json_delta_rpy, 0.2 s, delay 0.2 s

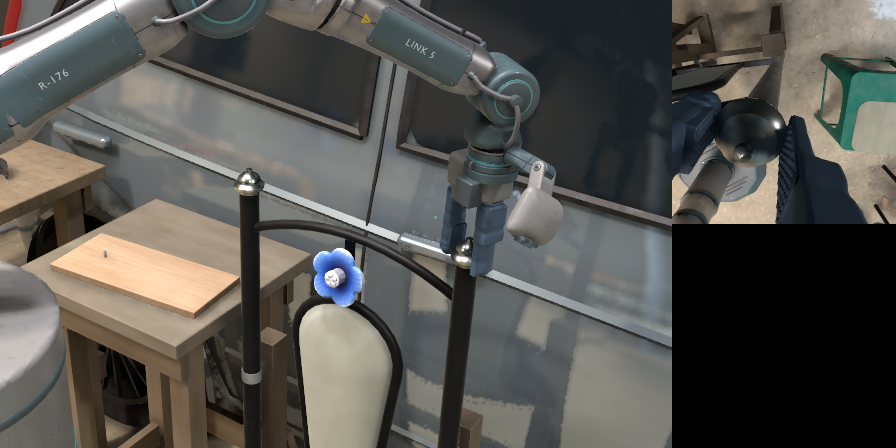R 331 -638 991, 0 1 -100, -74 -68 -1, 46. Base. Camera -802 -616 1623, 88 14 -46, 17 -99 3

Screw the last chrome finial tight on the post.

{"arm": {"position": {"x": -0.4, "y": 0.3, "z": -0.3}, "rotation": {"roll": 0.0, "pitch": 0.1, "yaw": -0.2}, "grip": 0.64}}
